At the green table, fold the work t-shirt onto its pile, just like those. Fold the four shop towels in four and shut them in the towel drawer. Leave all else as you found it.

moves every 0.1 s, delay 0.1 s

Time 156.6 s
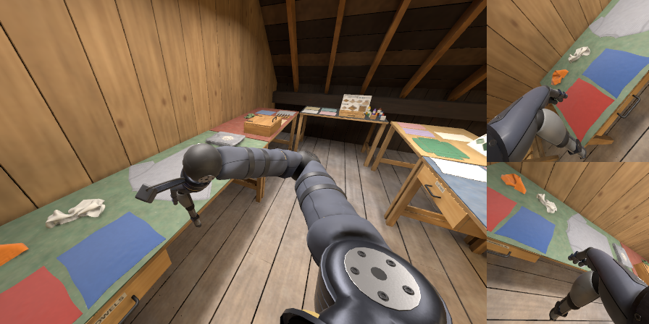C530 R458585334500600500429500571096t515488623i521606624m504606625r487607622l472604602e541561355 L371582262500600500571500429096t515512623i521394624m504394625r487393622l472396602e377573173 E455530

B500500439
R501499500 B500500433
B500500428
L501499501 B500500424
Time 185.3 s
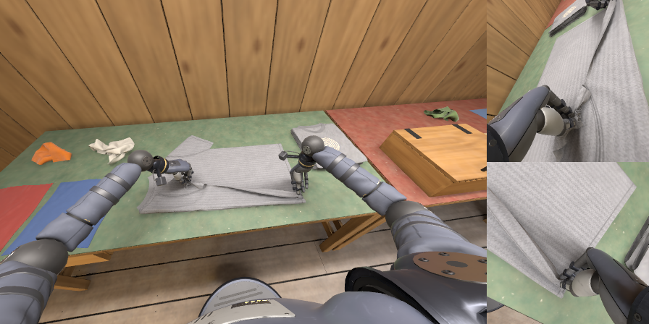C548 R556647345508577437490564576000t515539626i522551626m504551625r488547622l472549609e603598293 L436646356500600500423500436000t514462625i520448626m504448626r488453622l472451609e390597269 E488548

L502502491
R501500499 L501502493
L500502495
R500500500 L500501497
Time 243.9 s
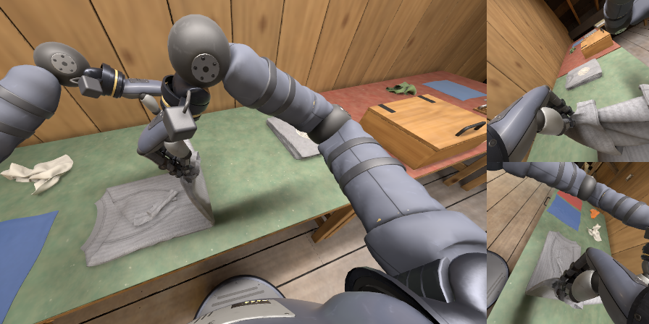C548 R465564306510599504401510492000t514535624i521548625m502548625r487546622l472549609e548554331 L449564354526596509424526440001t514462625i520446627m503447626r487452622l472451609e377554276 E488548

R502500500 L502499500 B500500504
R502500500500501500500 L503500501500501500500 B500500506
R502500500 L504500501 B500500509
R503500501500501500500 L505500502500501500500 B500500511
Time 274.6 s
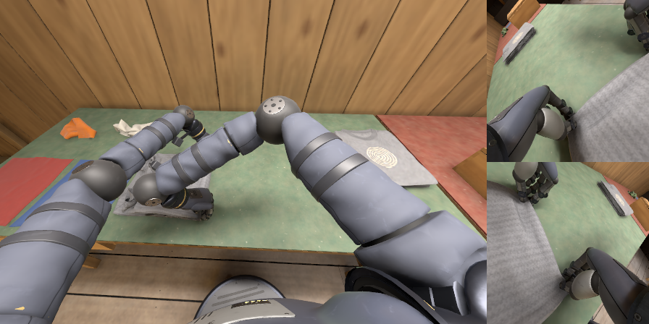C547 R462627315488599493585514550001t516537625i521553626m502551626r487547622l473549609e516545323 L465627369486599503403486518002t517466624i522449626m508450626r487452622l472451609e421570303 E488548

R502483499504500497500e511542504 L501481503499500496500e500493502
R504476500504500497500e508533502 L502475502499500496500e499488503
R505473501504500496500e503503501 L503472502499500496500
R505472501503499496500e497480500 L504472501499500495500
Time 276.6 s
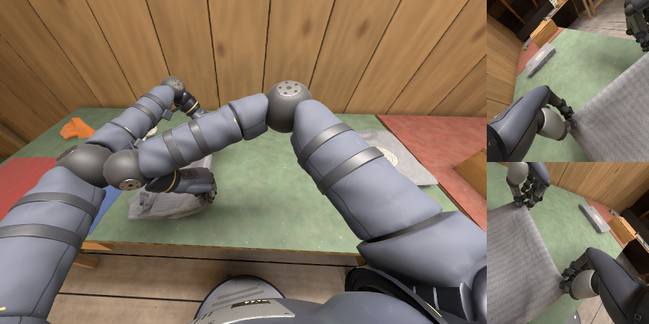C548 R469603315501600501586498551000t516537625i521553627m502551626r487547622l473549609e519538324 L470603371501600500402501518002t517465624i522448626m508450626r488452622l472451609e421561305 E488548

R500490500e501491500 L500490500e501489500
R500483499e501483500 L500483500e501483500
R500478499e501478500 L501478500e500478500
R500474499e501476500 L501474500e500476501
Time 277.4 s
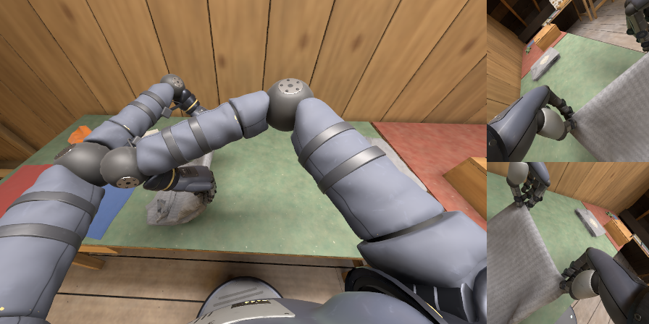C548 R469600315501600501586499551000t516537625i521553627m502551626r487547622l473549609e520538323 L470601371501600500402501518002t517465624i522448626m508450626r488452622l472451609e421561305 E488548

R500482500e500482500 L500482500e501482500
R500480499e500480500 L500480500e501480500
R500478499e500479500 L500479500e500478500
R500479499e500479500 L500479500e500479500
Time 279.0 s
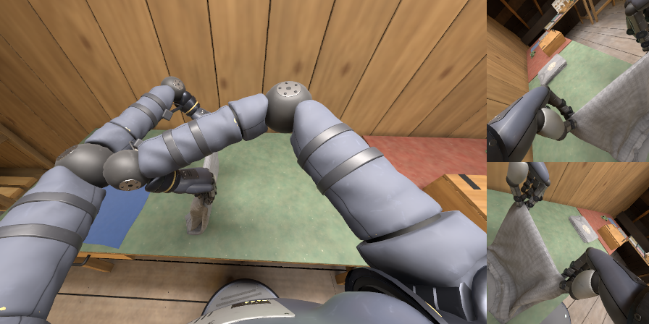C548 R469603315501600501586498551000t516537625i521553627m502551626r487547622l473549609e519539323 L470603371501600500402501518002t517465624i522448626m508450626r488452622l472451609e422561305 E488548

hold
hold
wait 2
R502493500 L502494501
R503486500499500499500e503486499 L504487501500500499500
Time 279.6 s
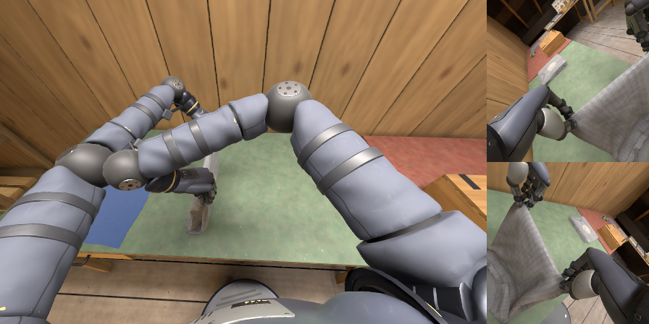C548 R469602315501600501586498551000t516537625i521553627m502551626r487547622l473549609e519539323 L470602371501600500402501518002t517465624i522448626m508450626r488452622l472451609e422560305 E488548

R505479500499499498500e501477496 L506479501500499498500
R506475500500499498500e503472495 L506474501500499497500
R507473500500499497500e505472494 L504472502500499497500
R508473501499499497500e505472493 L503473502500498497500
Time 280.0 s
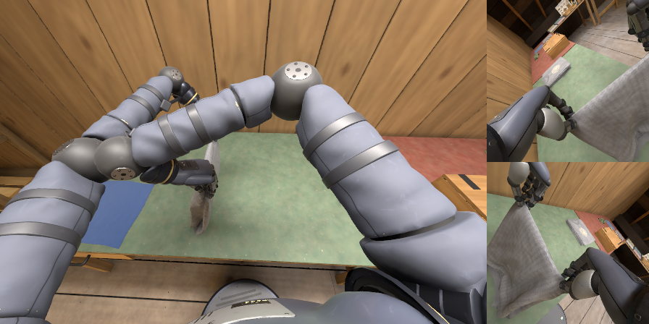C548 R471592316504600501585496552000t516537625i521553627m502551626r487547622l473549609e521528322 L472592372505600500401505516002t517465624i522448626m508450626r488452622l472451609e423556306 E488548

R509474501499498497500e506472492 L502474502500497497500
R510474502500497496500e507472492 L500474502500497496500
R511475502500497496500e508473491 L499474501501496496500
R512475503501496496500e509473490 L497475500501494496500
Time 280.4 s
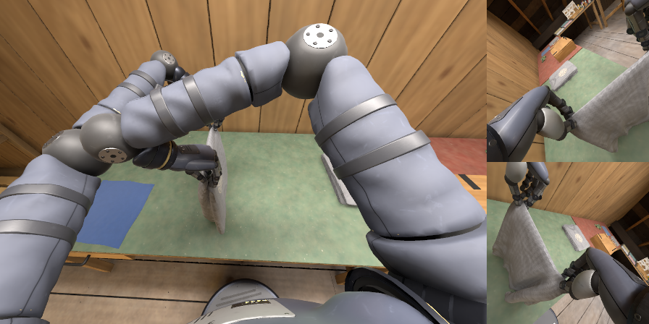C548 R475583317509600500583492555000t516537625i521553627m502551626r487547622l473549609e523519319 L473583372509600500401509513002t517465624i522448626m508450626r488452622l472451609e423552306 E488548

R513477504501494496500e511475490 L494476499501492495500
R514478504501492495500e512477491 L490478500501490495500
R514480504501491495500e513481493 L488481499501488496500
R513483504502490496500e513484494 L488483499501488496500
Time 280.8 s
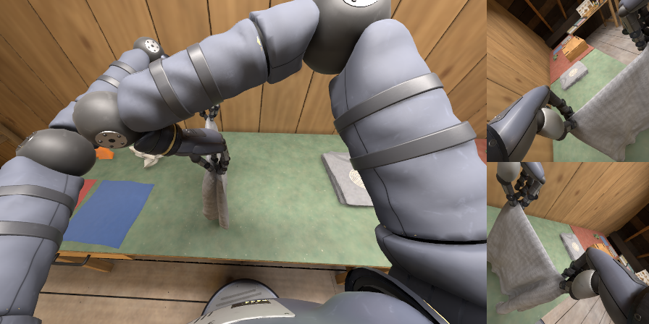C548 R482572319516599503576486564000t516537625i521553627m502551626r487547622l473549609e529506315 L469572372516599504401516498001t516465624i522448626m509449626r488452622l472451609e413551303 E488548

R512487505502489497500e514482492 L488487499501488496500
R512490505502489497500e513479488 L488490499501487496500
R513492505502489497500e513478486 L489492498501487497500
R512494505502489497500e514479486 L489494497501488498500
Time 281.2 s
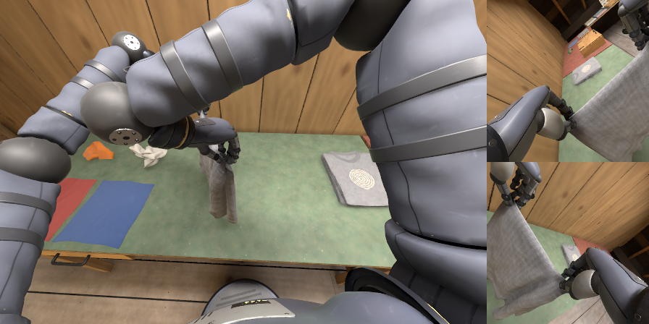C548 R487568321519598509564481575000t516537625i521553627m502551626r487547622l473549609e535498310 L464567372520598509404521480001t516465624i522448626m509449626r488452622l472451609e403552298 E488548

R512495506501489498500e514480486 L489495495501488498500
R513496507501489498500e516482486 L488497494502487498500
R513496507502489498500e518488491 L488497493502487498500
R512496507502488498500e520494497 L489496492501487498500
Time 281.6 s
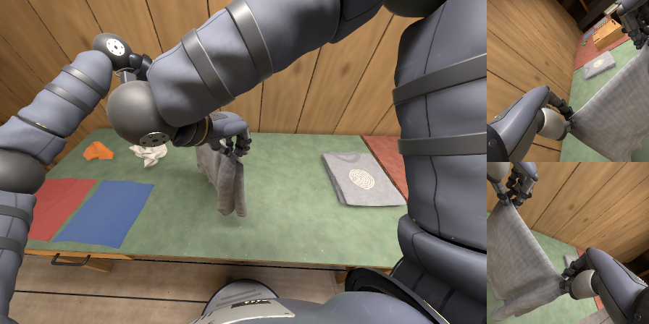C548 R492566324520597513552478583000t516537625i521553627m502550626r487547622l473549609e540492306 L460566370520597514409524465001t515465624i522448626m509449626r488452622l472451609e396553294 E488548

R512496507502488499500 L489496491501487498500
R512497508502488499500 L490497490501487499500
R511498508501488499500 L490498489501488499500
R510498508501488499500 L490498488502488499500
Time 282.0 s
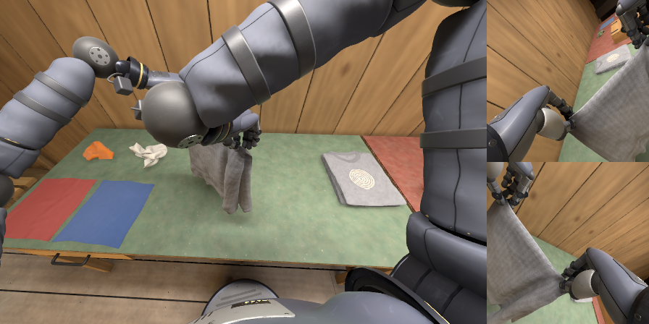C548 R496565328519596519536475590000t517537625i521553627m502550626r487547622l473549609e549490305 L456565366519596519418527449001t515465624i522449626m509449626r488452622l472451609e387554286 E488548

R509498508502488499500 L491499488502487499500
R508499508502488499500 L492499488501487499500
R506499508502488500500 L493499488501487500500
R505500509501488500500 L494499489501487500500
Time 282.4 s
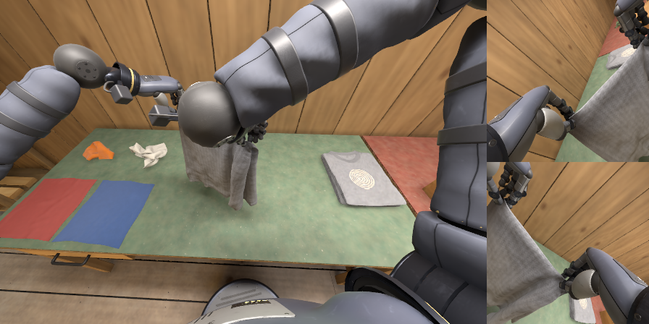C548 R499564331516595525519472594000t517537625i521553627m502550626r487547622l473549609e558491306 L452564361517595525430529435001t515465624i522449626m509449626r488452622l472451609e380554279 E488548

R504500510501488500500 L496499489501487500500
R503500510502488500500 L497500489501487500500
R502500510502488500500e521511505 L497500488502487500500
R502500510502488500500 L497500487502487500500
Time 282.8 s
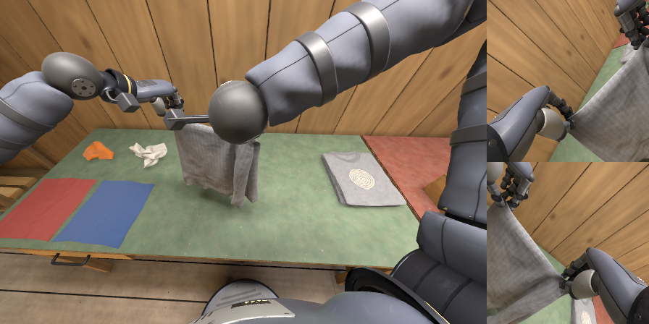C548 R501564336511595530500470595000t517537625i521553627m502550626r487547622l473549609e569494307 L450564356511595531445531423001t514465624i522449626m509449626r488452622l472451609e375552273 E488548

R502500510502488500500 L497499487501487499500
R503500510501488500500 L498499487501487499500i497522490e496494494
R503500510501487500500 L498500487501487500500
R503500511502487500500 L499500486501487501500
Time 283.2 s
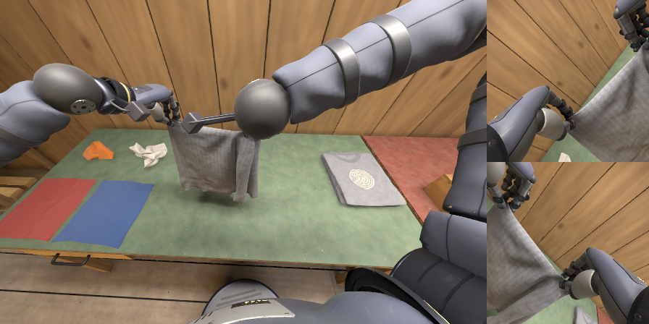C548 R501564340507594533485469594000t517537625i521553627m502550626r487547622l473549609e577497308 L449564352507594534459534415001t514465624i522449626m509449627r488452622l472451609e373551270 E488548

R502500511502488501500 L499499485501488500500
R502499511501488501500 L499499485501488500500
R502499511501487500500 L499500485501487501500
R502500512501487500500e521512496 L499500486501487501500
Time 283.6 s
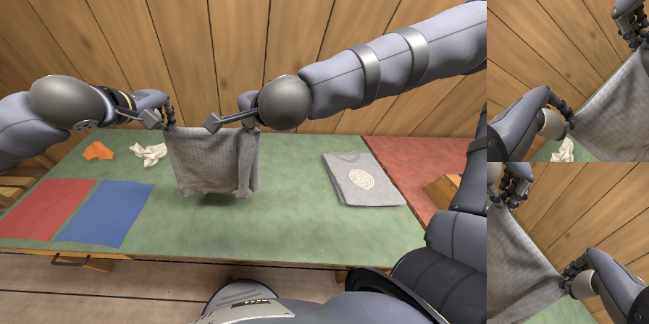C548 R502564345500594535468467589000t517537625i521553627m502550626r487547622l473549609e587503307 L448564346500593536475535410001t513465624i522450626m509449627r488452622l472451609e373550270 E488548

R502500511501489501500 L500500487500489500500
R501499509501490501500 L500500488500490500500
R501499507501493500500 L500500490500492501500
R501500505501495500500 L499500493500495501500
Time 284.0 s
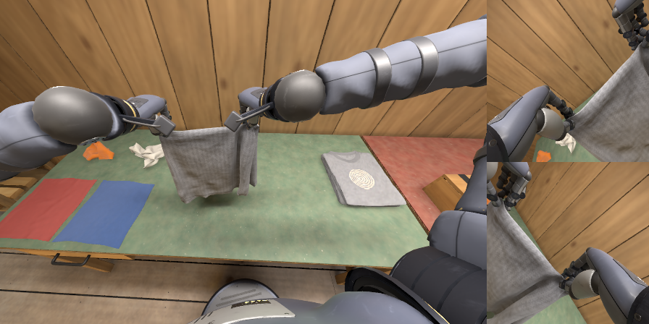C548 R502564349494593536454465582000t517537625i521553627m502550626r487547622l473549609e595508306 L448564340494593537490536407001t513465624i522450626m509449627r488452622l472451609e374549272 E488548

hold
L499500499500499500500
R500499500
hold
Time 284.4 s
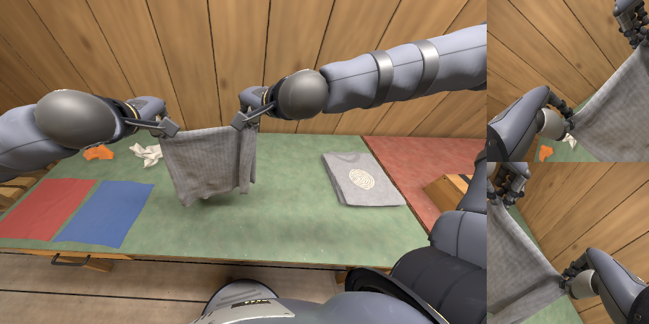C548 R502564350493593537451465580000t517537625i521553627m502550626r487547622l473549609e597510306 L448564339492593537493536407001t513465624i522450626m509449627r488452622l472451609e375548273 E488548

hold
hold
hold
hold
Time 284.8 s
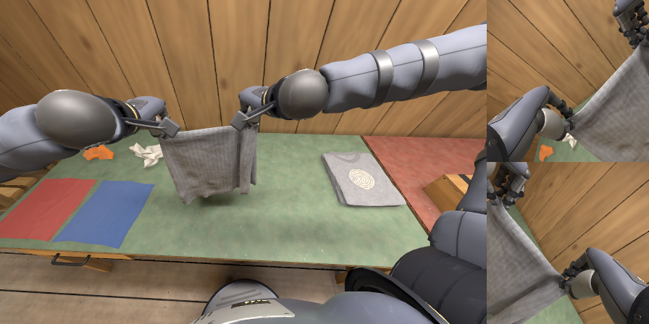C548 R502564350493593537451465580000t517537625i521553627m502550626r487547622l473549609e597510306 L448564339492593537493536407001t513465624i522450626m509449627r488452622l472451609e375548273 E488548

hold
hold
hold
hold
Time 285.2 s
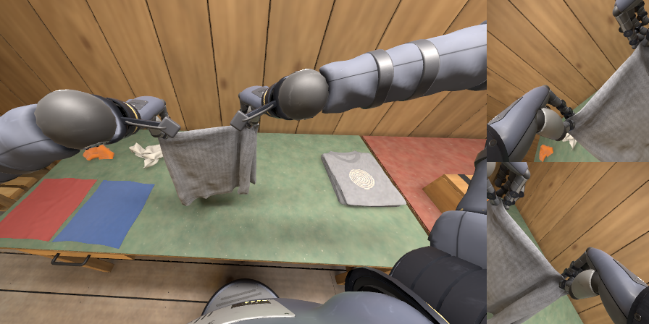C548 R502564350493593537451465580000t517537625i521553627m502550626r487547622l473549609e597510306 L448564339492593537493536407001t513465624i522450626m509449627r488452622l472451609e375548273 E488548

hold
hold
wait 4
B500500496
B500500491
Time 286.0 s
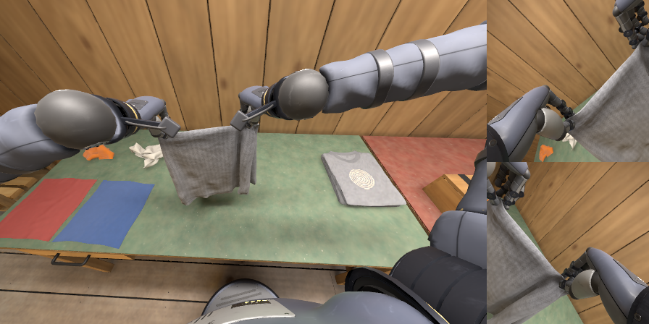C548 R502564350493593537451465580000t517537625i521553627m502550626r487547622l473549609e597510306 L448564339492593537493536407001t513465624i522450626m509449627r488452622l472451609e375548273 E488548

B500500484
B500500479
R502500500 L501500500 B500500474
B500500469
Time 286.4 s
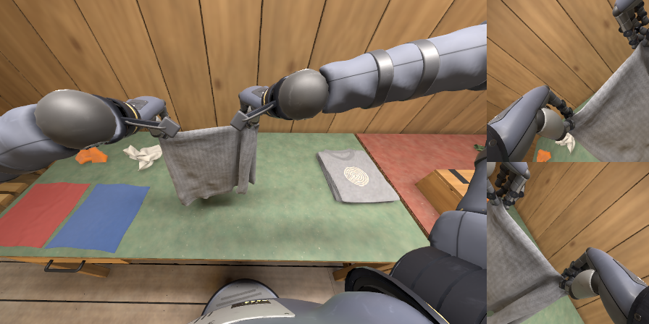C548 R502564350493593537451465580000t517537625i521553627m502550626r487547622l473549609e597510306 L448564339492593537493536407001t513465624i522450626m509449627r488452622l472451609e375548273 E488548

B500500464
B500500460
B500500455
B500500450
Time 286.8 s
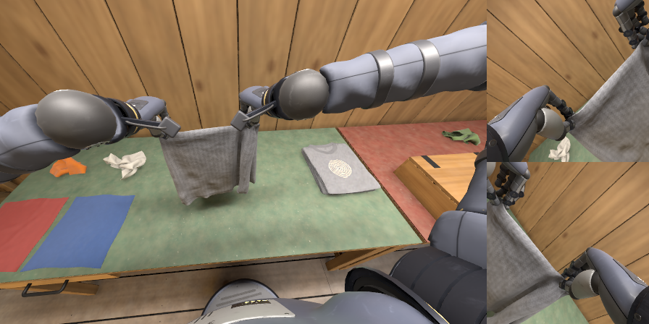C548 R502564350493593537451465580000t517537625i521553627m502550626r487547622l473549609e599510304 L448564339492593537493536407001t513465624i522449626m509449627r488452622l472451609e376548276 E488548

L501499500 B500500446
R502499500 B500500442
B500500438
B500500434
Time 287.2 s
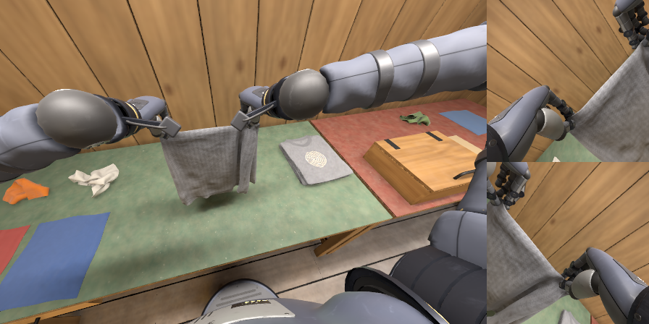C548 R502564350493593537451465580000t517537625i521553627m502550626r487547622l473549609e597510305 L448564339492593537493536407001t513465624i522449626m509449627r488452622l472451609e375548274 E488548

L501500499 B500500431
R501500499 B500500428
B500500425
B500500422
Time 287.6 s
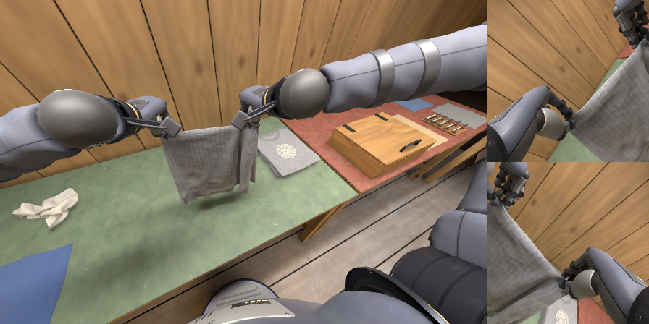C548 R502564350493593537451465580000t517537625i521553627m502550626r487547622l473549609e597510305 L448564339492593537493536407001t514465624i522449626m509449627r488452622l472451609e375548274 E488548

B500500419
B500500417
B500500415
B500500414
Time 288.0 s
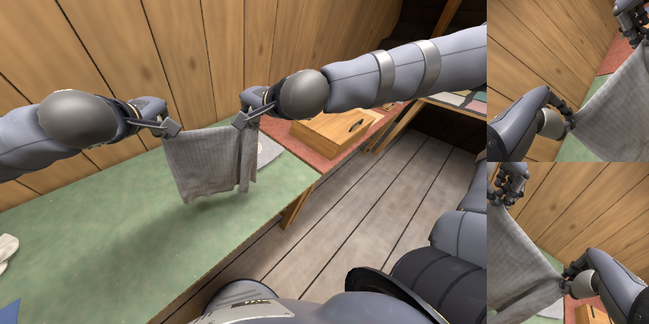C548 R503564350493593537452465580000t517537625i521553627m502550626r487547622l473549609e597510305 L448564339492593537493536407001t514465624i522449626m509449627r488452622l472451609e375548274 E488548

B500500413
B500500412
Lm496513493 B500500411
R501499499 B500500411
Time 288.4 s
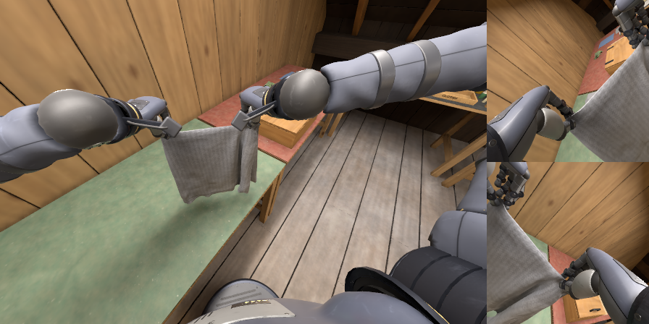C548 R503564350493593536452465580000t517537625i521553627m502550626r487547622l473549609e597510305 L448564339492593537493536407001t515465624i522449626m509449627r488452622l472451609e375548274 E488548

B500500411
B500500411
B500500412
B500500413
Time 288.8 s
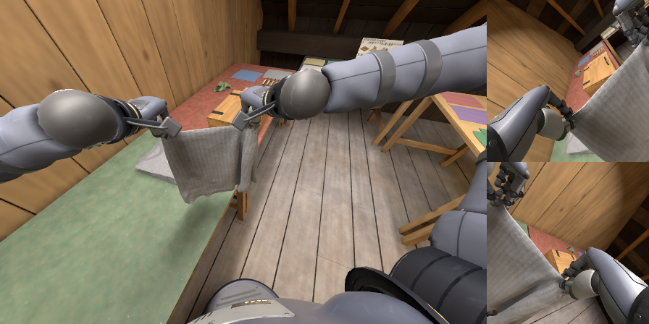C548 R503564350493593536452465580000t517537625i521553627m502550626r487547622l473549609e600510302 L448564339492593537493536407001t515465624i522449626m509449627r488452622l472451609e377548278 E488548

B500500415
B500500416
B500500419
B500500421
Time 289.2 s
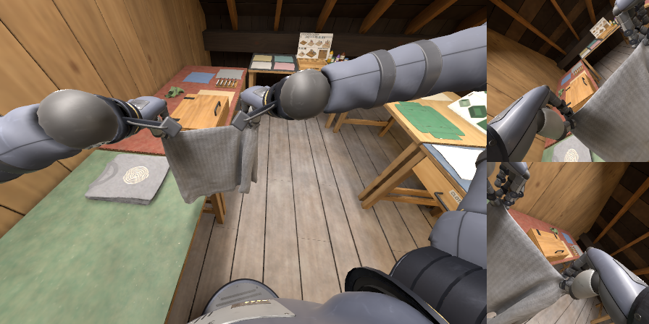C548 R503564350493593537452465580000t516537625i521553626m502550626r487547622l473549609e597510305 L448564339492593537493536407001t516465624i522449626m509449627r488452622l472451609e375548274 E488548

B500500424
B500500426
B500500430
B500500433
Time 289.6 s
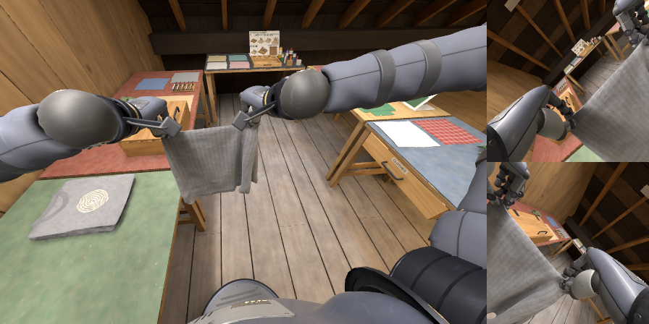C548 R503564350493593537452465580000t516537625i521553626m502550626r487547622l473549609e597510305 L448564339492593537493536407001t516465624i522449626m509449627r488452622l472451609e375548274 E488548

B500500437
R499500500 B500500441
B500500445
B500500449
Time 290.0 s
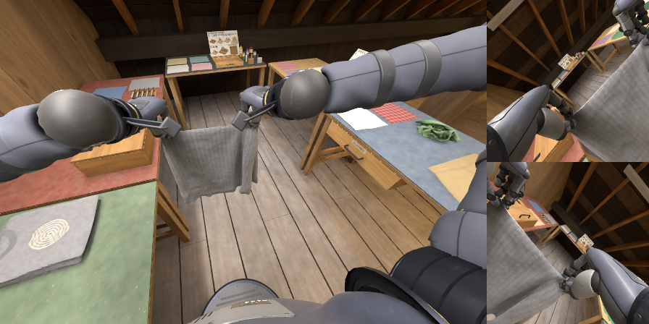C548 R502564351493593537452465580000t516537625i521553626m502550626r487547622l473549609e599510304 L448564339492593537493536407001t516465624i522449626m509449627r488452622l472451609e376548276 E488548

R500499499 B500500454
R500499499 L499499499 B500500459
B500500464
B500500468
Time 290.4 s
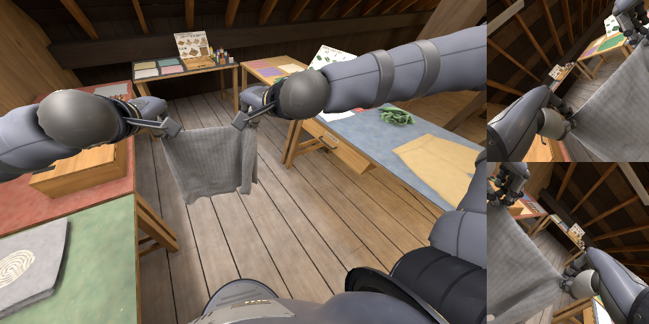C548 R502564350493593537452465580000t516537625i521553626m502550626r487547622l473549609e597510305 L448564339492593537493536407001t516465624i522449626m509449627r488452622l472451609e375548274 E488548

B500500473
R499500500 L499500500 B500500478
B500500484
L498500499 B500500490
